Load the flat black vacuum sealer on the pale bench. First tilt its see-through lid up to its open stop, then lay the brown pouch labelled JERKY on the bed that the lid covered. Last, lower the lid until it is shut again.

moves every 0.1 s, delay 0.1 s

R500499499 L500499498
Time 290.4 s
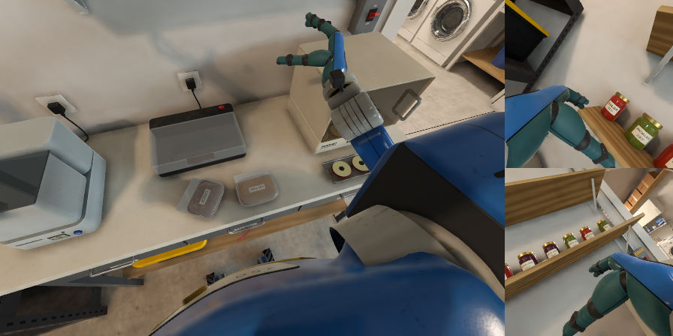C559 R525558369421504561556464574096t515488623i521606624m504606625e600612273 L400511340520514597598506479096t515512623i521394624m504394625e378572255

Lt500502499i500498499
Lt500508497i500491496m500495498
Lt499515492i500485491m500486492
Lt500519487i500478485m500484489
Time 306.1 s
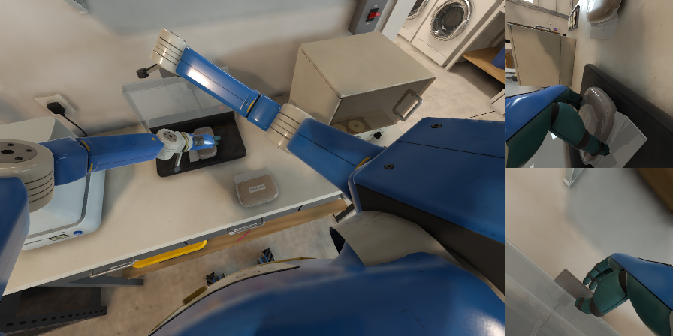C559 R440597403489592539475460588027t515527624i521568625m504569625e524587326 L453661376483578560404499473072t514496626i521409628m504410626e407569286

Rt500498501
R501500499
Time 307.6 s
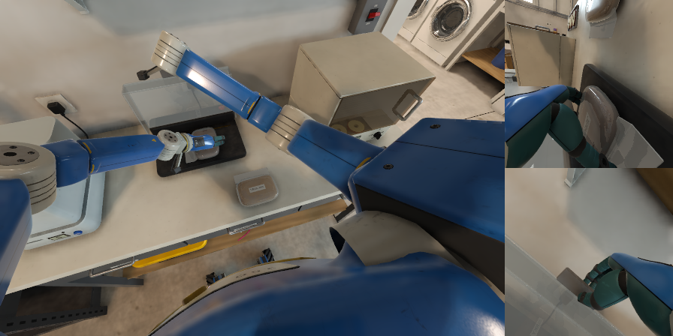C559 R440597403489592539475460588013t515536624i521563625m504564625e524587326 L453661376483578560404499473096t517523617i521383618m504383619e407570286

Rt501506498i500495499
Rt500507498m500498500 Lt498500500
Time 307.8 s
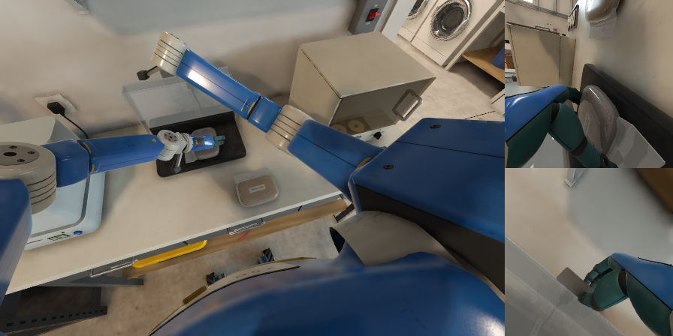C559 R440597403489592539475460588012t515536624i521562625m504563625e524587326 L453661376483578560404499473096t517523618i521383618m504383619e407570286

Rt501508498i500495499
Rt501509497i499494498m500497499
Rt501510497i499493498m501496499
Rt501511497
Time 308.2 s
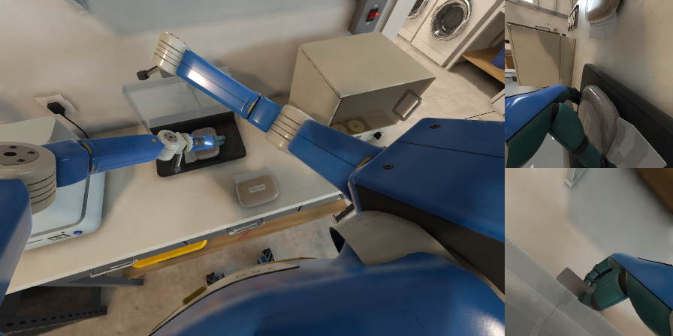C559 R440597403489592539475460588010t515537624i521561625m504562625e524587326 L453661376483578560404499474096t515523617i521383618m504383619e407570286

Ri500493498
hold
Rt501511496m500496498
L500499499
R500498498
L500498499
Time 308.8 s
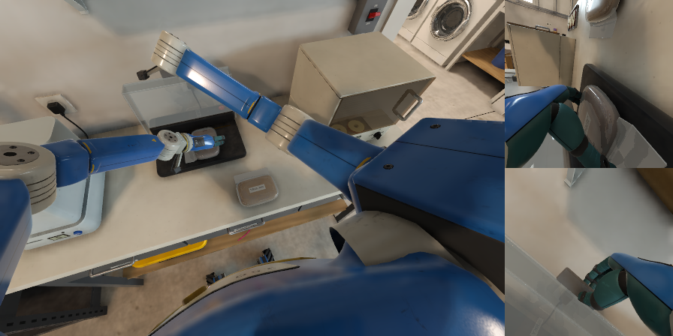C559 R440597403489592538475460588010t515537624i521561625m505562625e524587326 L453661376483578560404499473096t515523617i521383618m504383619e407570286

hold
hold
hold
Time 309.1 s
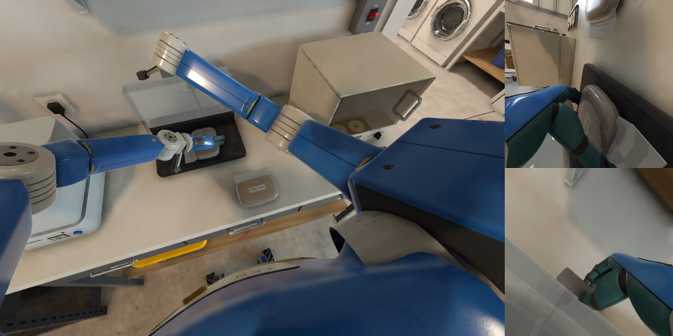C559 R440597403489592538475460588010t515537624i521561625m504562625e524587326 L453661376483578560404499473096t515523617i521383618m504383619e407570286

L500492498
R501497498501500500500 L500484497
R501497496 L499471494
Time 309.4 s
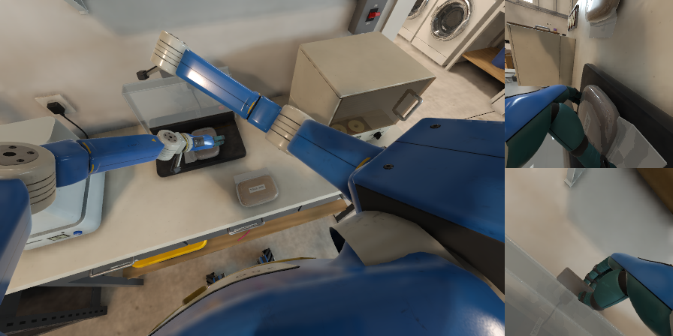C559 R440597403489592538475460588010t515537624i521561625m504562625e524587326 L453660376483578560404499473096t515523617i521383618m504383619e406567286

R502497492502500501500 L496462490
R505498483504500501500 L487461478
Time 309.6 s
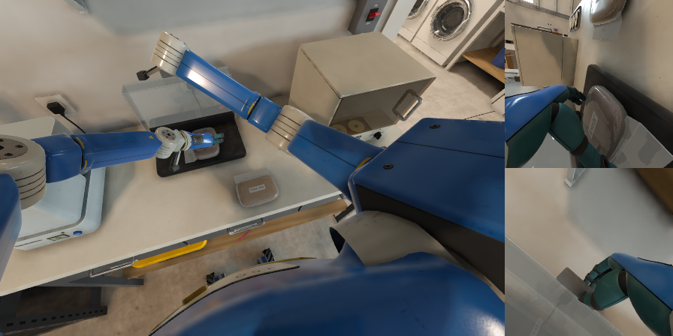C559 R440597403489592539475460588010t515537624i521561625m504562625e524588326 L453656375483578560404499473096t515523617i521383618m504383619e405564286

R508499472505500502500 L476467466
R510502460507500502500 L468477457
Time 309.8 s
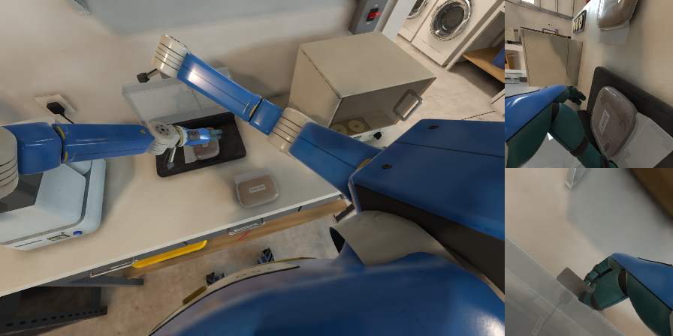C559 R441597399488590542476457587010t515537624i521561625m504562625e527592324 L449647370483578560404499473096t515523617i521383618m504383619e396552283

R512506452508500502500e523529484 L464486455
R514513447509500502500e526532480 L463493454
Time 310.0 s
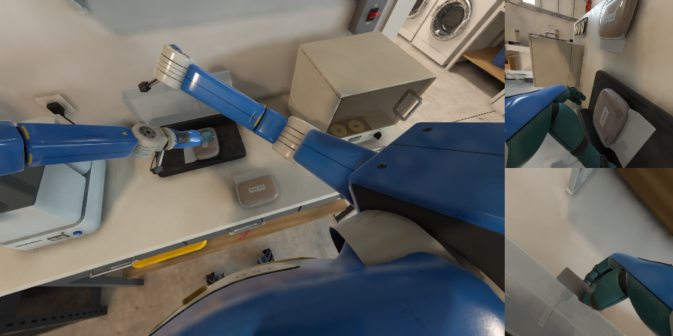C559 R443598392487588546476452585009t515537624i521561625m504562625e532598321 L443643362483578560404499473096t515523617i521383618m504383619e388549276

R514520445510500503500e527533475 L462495454
R514527445510500503500e526533471 L462496454
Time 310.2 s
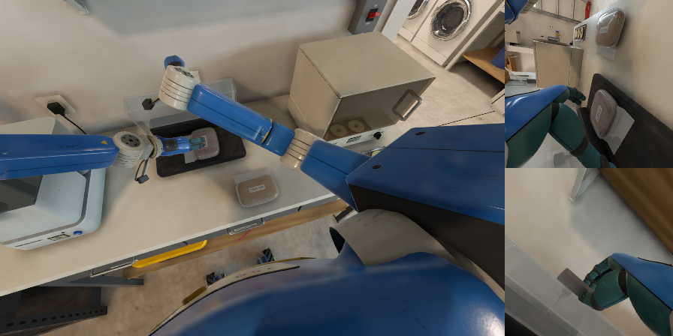C559 R446601382486584552477446581008t515537623i521560625m504561624e537605316 L435642353483578560404499473096t515523617i521383618m504383619e381548267

R513533448510500503500e526530470 L462495455
R512538452510500502500 L462495455
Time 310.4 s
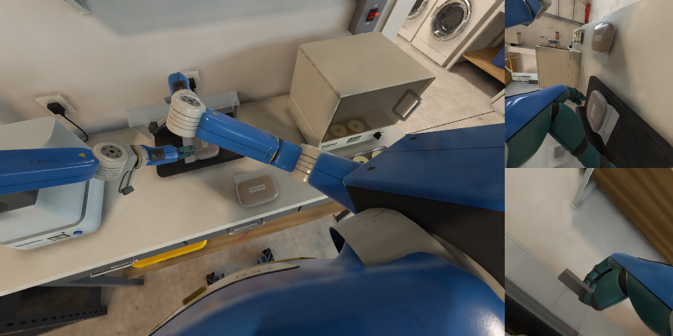C559 R449606372484580558479440577008t515538623i521560625m504561624e543611310 L428641344483578560404499473096t515523617i521383618m504383619e375547257

R510542457510500502500 L463495455
R508544464509500502500 L465495458
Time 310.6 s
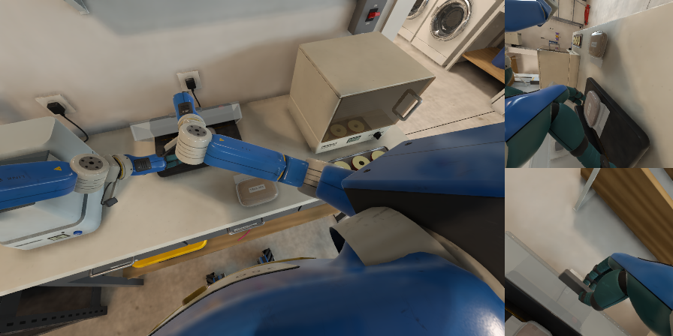C559 R452614363483576563480435573008t515537624i521560625m505561624e548616304 L420640336483578560404499473096t515523617i521384618m504383619e370547247

R506545470509499502500e516514476 L469496463
R504543476508499502500e512510482 L477497473
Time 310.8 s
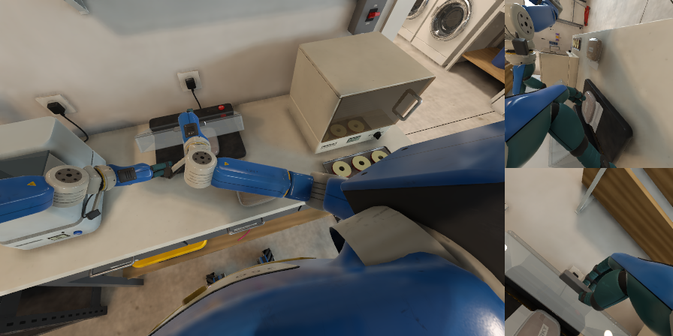C559 R453620358482572567481431570008t515537624i521560625m505561624e549618301 L415640330483578560404499473096t515523617i521384618m504383619e368547242

R503540481507499502500e507507486 L486498483
R501533487505500502500 L494499493
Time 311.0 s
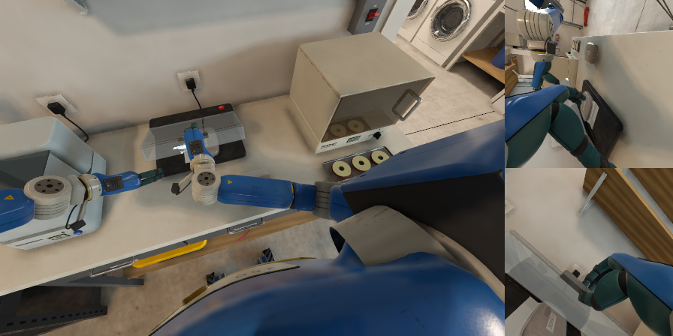C559 R455631353480567572482425564009t514536624i521560624m505560624e553621296 L409639323483578560404499474096t515523617i521384618m504383619e366547232

R501528491504500501500
R500521493503499501500
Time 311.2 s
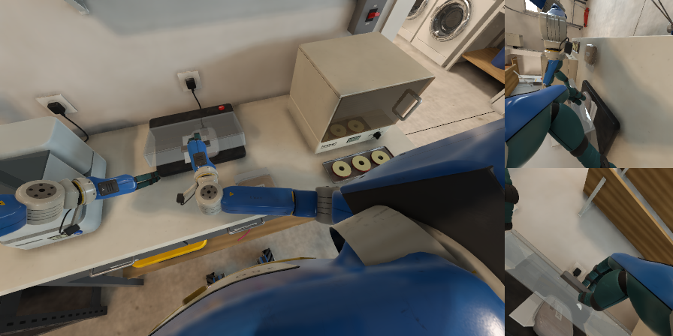C559 R455636351480564574483423562009t515536624i521559624m505560624e554622295 L408639322483578560404499474096t515523617i521384618m504383619e366547231

R500518495502499500500t503513496i500496499m500499500 L500499499
R499513496
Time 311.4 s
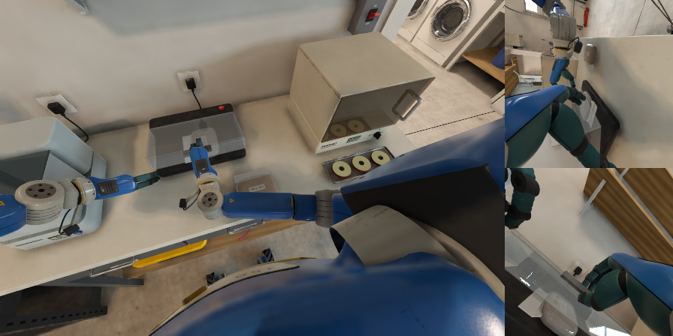C559 R455641350479561576484421559010t514535624i521559624m505561624e554622293 L408639322483578560404499474096t515523617i521384618m504383619e366547231

R499509497501500500500
R499507498
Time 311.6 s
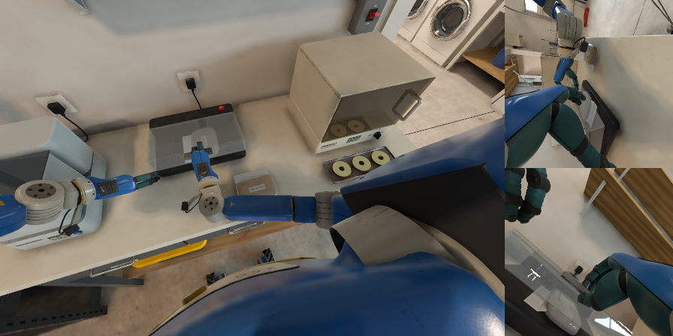C559 R455643350479561577484421559011t515534624i521559624m505561624e553623292 L408639322483578560404499474096t515523617i521384618m504383619e366547231

R498506498
R498506498
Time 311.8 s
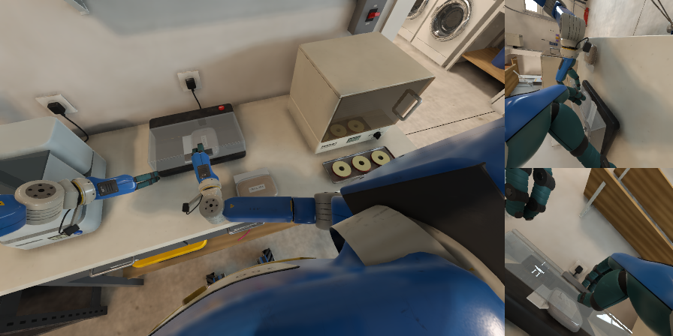C559 R456644350479560577484420558011t515534625i521559624m504561624e553623292 L408639322483578560404499474096t515523617i521384618m504383619e366547231

R498505498500500500500
R499505499
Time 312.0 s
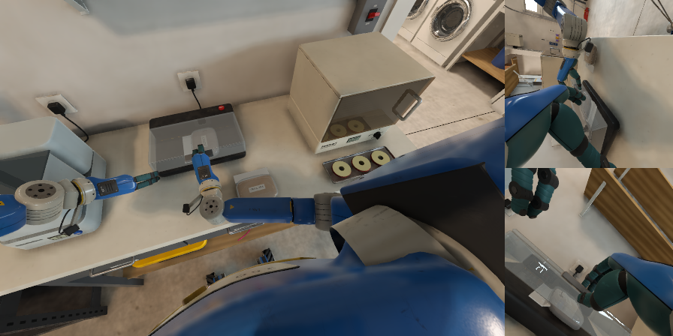C559 R455646349479560577484420557011t515534625i521559624m504561624e553623292 L408639322483578560404499473096t515523617i521384618m504383619e366547231

R499504499
R499504499500499499500
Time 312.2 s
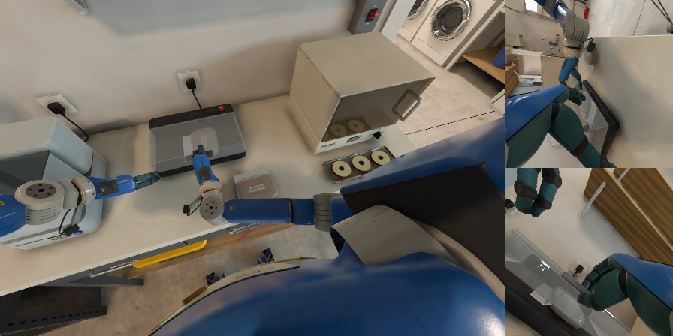C559 R455647349478559578485419557011t515534625i521559624m504561624e552623291 L408639322483578560404499473096t515523617i521384618m504383619e366547231

R499505499
R499505499500500500500
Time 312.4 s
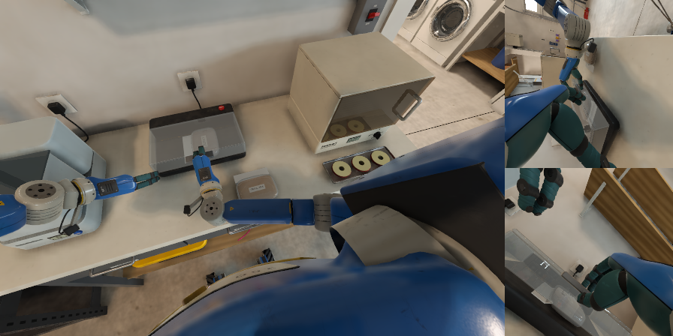C559 R456647349478558578484419556011t515534625i521559624m504561624e553623291 L408639322483578560404499473096t515523617i521384618m504383619e366547231

R498505499
R498504499500500500500
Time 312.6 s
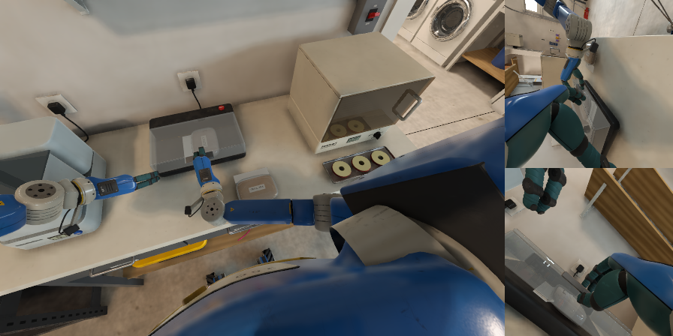C559 R456648349478558579485418556012t515534625i521559624m504561624e552623291 L408639322483578560404499473096t515523617i521384618m504383619e366547231

R499504499
R499505499
